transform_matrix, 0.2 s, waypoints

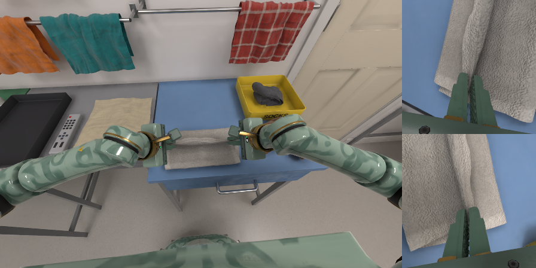R 437 -133 849, 48 35 -80, 86 0 52, 4. L 441 68 848, 49 -35 -80, -86 -1 -52, 5. Base. Head -5 55. Camera 171 -6 1282, 57 -5 -82, -9 -100 0
right matrix: -0.175 0.857 0.485 0.437 0.938 -0.005 0.347 -0.133 0.300 0.515 -0.803 0.849; gripper: 0.004
left matrix: -0.175 -0.856 0.486 0.441 -0.938 -0.005 -0.346 0.068 0.299 -0.517 -0.802 0.848; gripper: 0.005
base: 0.000 0.000 0.000
head: -0.087 0.961

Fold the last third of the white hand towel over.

right matrix: -0.184 0.840 0.510 0.431 0.939 -0.003 0.345 -0.134 0.291 0.543 -0.788 0.838; gripper: 0.001
left matrix: -0.183 -0.841 0.509 0.435 -0.940 -0.001 -0.340 0.069 0.287 -0.541 -0.790 0.837; gripper: 0.007
